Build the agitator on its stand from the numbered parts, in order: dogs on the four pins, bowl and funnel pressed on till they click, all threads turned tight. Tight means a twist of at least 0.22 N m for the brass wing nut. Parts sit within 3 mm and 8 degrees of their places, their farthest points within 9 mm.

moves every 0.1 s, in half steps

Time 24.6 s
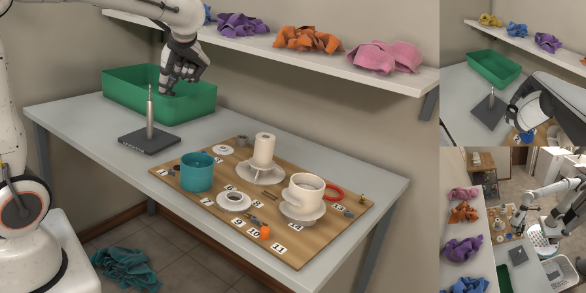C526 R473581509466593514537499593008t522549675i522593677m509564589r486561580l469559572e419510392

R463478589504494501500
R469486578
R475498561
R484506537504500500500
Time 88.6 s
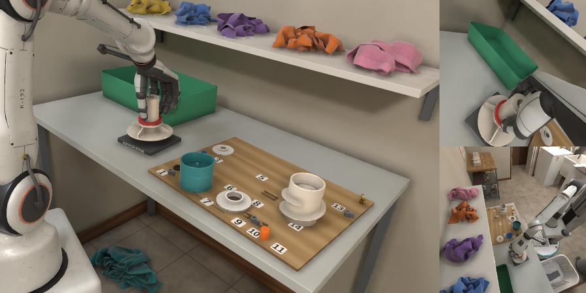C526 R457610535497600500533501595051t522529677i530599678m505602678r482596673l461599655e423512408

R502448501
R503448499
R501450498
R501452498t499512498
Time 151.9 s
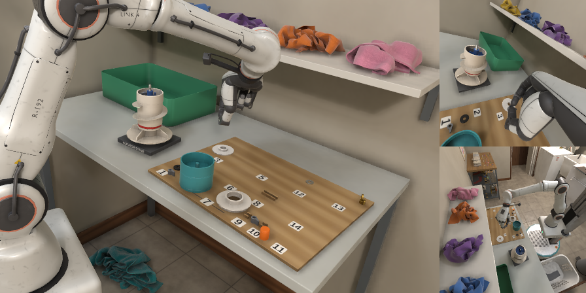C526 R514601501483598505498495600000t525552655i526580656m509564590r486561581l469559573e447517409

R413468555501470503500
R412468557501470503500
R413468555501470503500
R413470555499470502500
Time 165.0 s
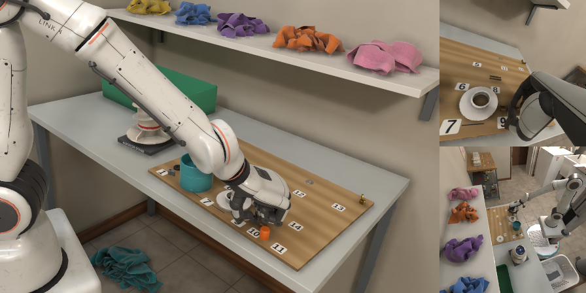C526 R537635434499598519595495532000t525552655i527579657m509562602r486557591l470556581e427511393

Rt500505498m500500495r500500496l501501496
Rr500500496
Rm500500496r500501496l501501497
Ri500495497m500500496r500501496l500501497
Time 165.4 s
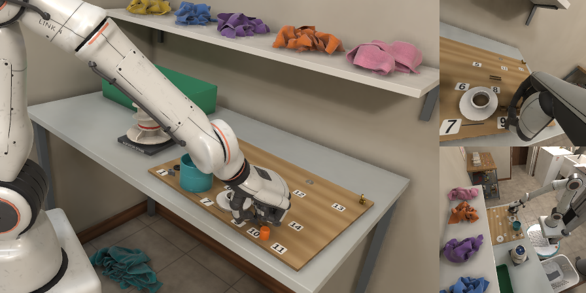C526 R537635434499598519595495532000t524552655i527579657m509562597r486558586l470557577e427511393

hold
R500496500m500501496r499501497l500501497
R500490500
R498480499m500501497r499502498l500501498
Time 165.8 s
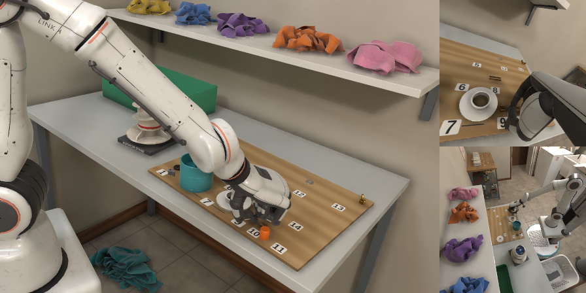C526 R537634434499598519595495532000t524552655i526579657m509563592r486559582l470558574e427511393

R495470502
R485454516
R473442533
R456438550500498500500
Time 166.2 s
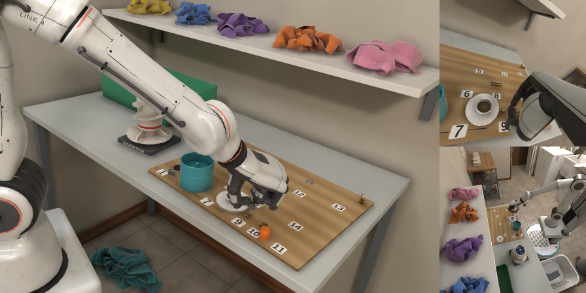C526 R534625437499598519595495532000t524552655i526579657m509563590r486560581l469559573e418510391

R442442564499496502500
R437448572501494503500
R434456574501494503500
R431462577501494503500
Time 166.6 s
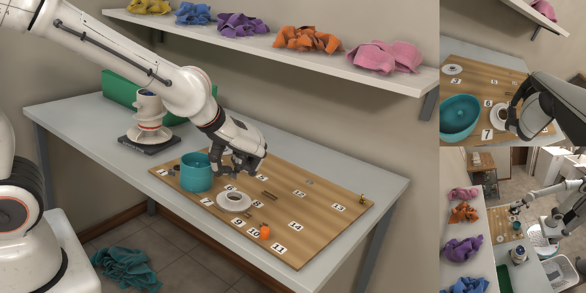C526 R521614452499598518594495535000t524552655i526579657m509563590r486560581l469559573e406511386

R430464578501494503500
R431468581501494503500
R431468581501494503500
R429470580501494503500
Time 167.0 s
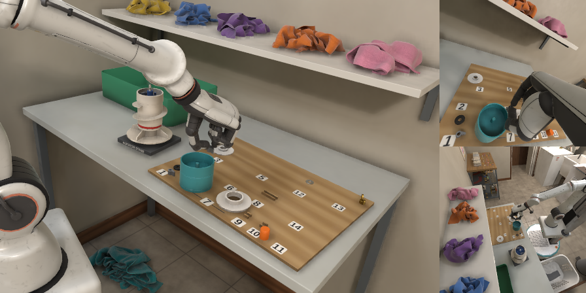C526 R506606469498598518592495538000t524552655i526579657m509563590r486560581l469559573e402513379

R429470580501494503500
R429470580501494503500
R430470578501494503500
R429470580503494503500
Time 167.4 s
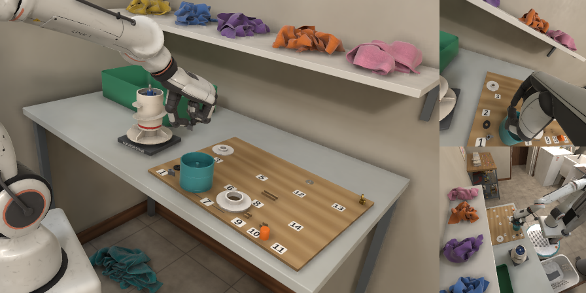C526 R491599487498598517591494541000t524552655i526579657m509563590r486560581l469559573e406513375

R429470580502494505500
R430470578500494504500
R430470578501494503500
R430474578501494503500
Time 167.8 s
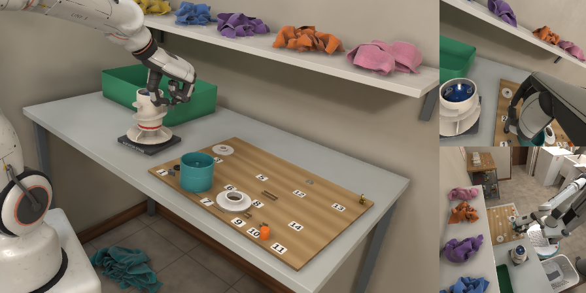C526 R476592504497598518589494544000t524552655i526579657m509563590r486560581l469559573e413511379

R429474580501494503500
R433476577501494503500
R435480570
R450490554
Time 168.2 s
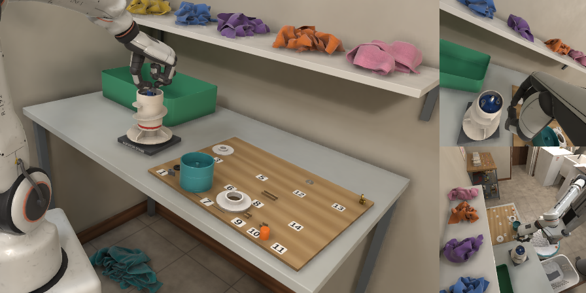C526 R461587521497598517588495547000t524552655i526579657m509563590r486560581l469559573e417511389

R464496540501498503500
R481504523
R493508508
hold
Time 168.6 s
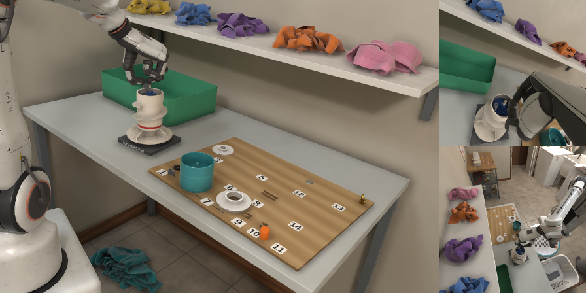C526 R456588527496598517588495547000t524552655i526579657m509563590r486560581l469559573e418511394

hold
hold
hold
hold
R501498496
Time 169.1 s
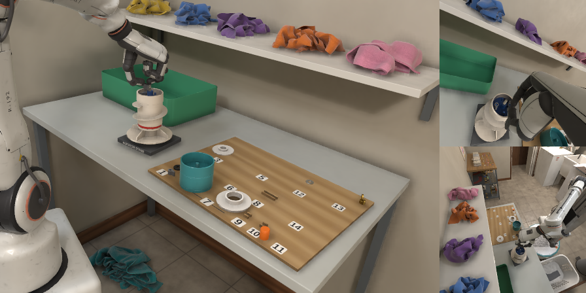C526 R455588527495598518588496548000t524552655i526579657m509563590r486560581l469559573e418511394

R502498494
hold
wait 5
R500500500
R497502501502502501500
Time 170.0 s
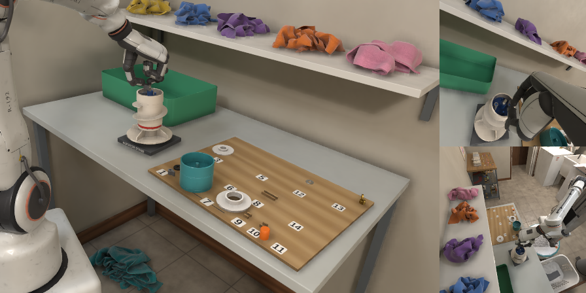C526 R456588527495598518588496548000t524552655i526579657m509563590r486560581l469559573e418511394

R497506503504502501500
R497506503506504502500
R497508503506504502500
R497508501506504502500
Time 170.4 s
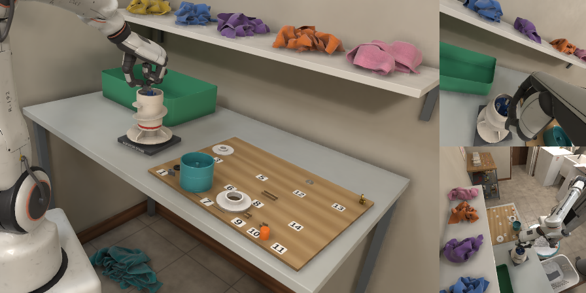C526 R455590529495598521589495545000t524552655i526579657m509563590r486560581l469559573e418511394

R501510498
R501508496
R503508499
R501508498
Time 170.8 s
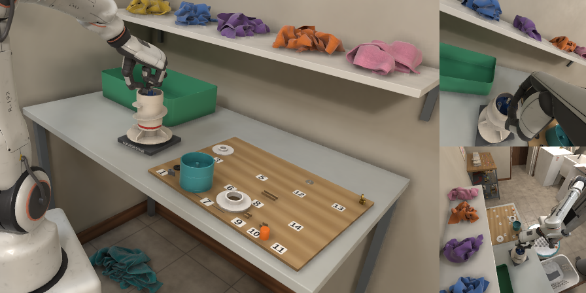C526 R455592529494597523590495544000t524552655i526579657m509563590r486560581l469559573e418511394

R501510498
R501510496
R501510496502500501500
R501508498
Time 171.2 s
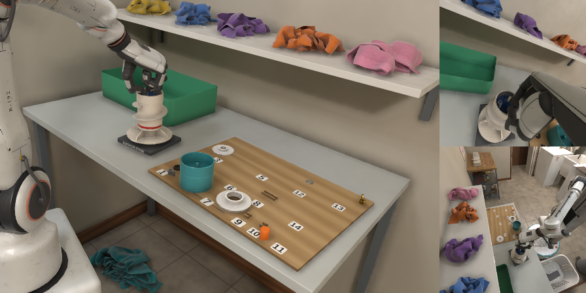C526 R455595529494597523590495544000t524552655i526579657m509563590r486560581l469559573e418511395

R501508498
R501510498
R501506498
R501498498
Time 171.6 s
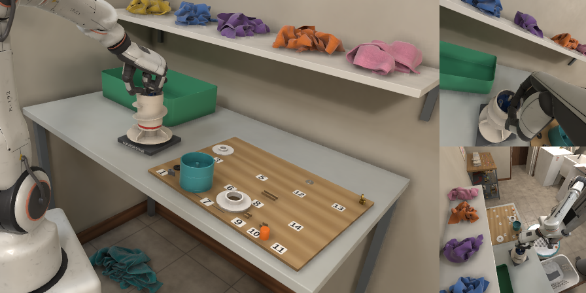C526 R455596529494597523590495544000t524552654i526579657m509563590r486560581l469559573e418511395

hold
hold
hold
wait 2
Rt501502499i501496498
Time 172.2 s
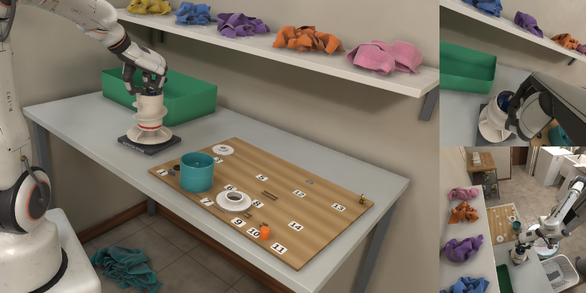C526 R455596529494597523590495544000t524552655i526579657m509563590r486560581l469559573e418511395

Rt500501500i500499500
Rt500499500i500501500
Rt500498500i500502500
Rt500497500i500503500
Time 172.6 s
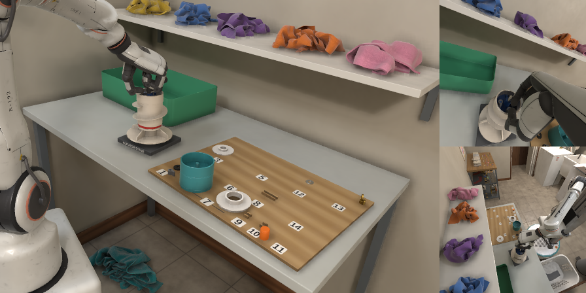C526 R455596529494597523590495544000t524551655i526580657m509563590r486560581l469559573e418511395

Rt500498500
R501494496
R501482496t500499500
R502470494t500501500i500501499m500499504r500499503l500499502
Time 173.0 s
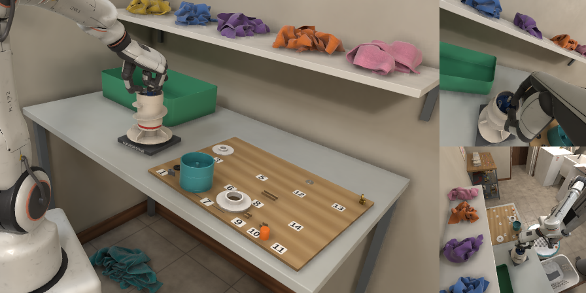C526 R455593529494597523590495544002t524549655i526582657m509563590r486560581l469559573e418511395

R505462487m500499508r501498506l501496504
R509462482t500502500m500498510r501499505l500498507
R508474484m500500504l500499504
R504486491m500500503r500500503l500500503
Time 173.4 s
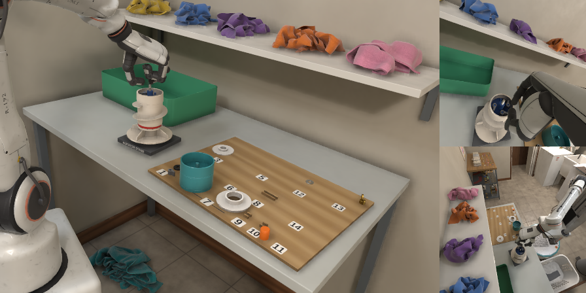C526 R456587526494597523590495544000t524551655i526583657m509561599r487559587l469556579e418510391

Ri500499500m500500503r499500503l501500502
Rm500499504l501500502
Rm500500503r499500503l501500502
Rm500501503r500500503l500500503
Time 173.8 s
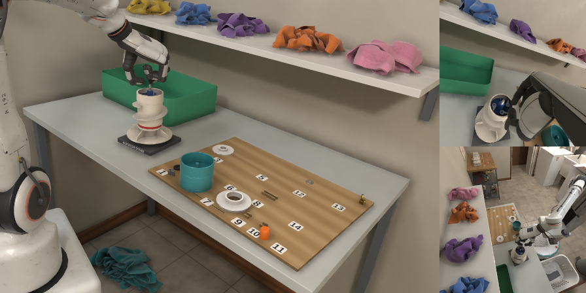C526 R456587526494597523590495544000t524551655i526583657m509561603r486558591l470556582e418510390

R501498496
Rm500501502r500499502l501500502
hold
Rr500499501
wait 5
R507498488t500495500i499505500
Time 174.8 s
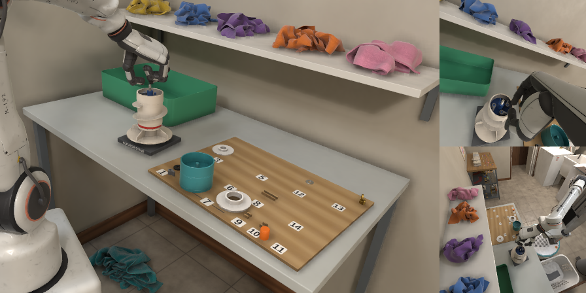C526 R456587526494597523590495544000t524551655i526583657m509562605r486557594l470556585e418510390

R514500475500504500500
R516508468498514499500
R516518468496526499500
R514520475494534498500
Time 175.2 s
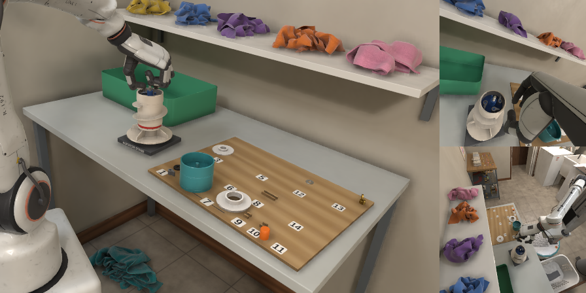C526 R460589519498597522595495532007t524546655i525587657m509562606r486557594l470556585e417511388

R510516480494536498500
R508512484492536499500
R508512484492536499500
R507514486494536500500
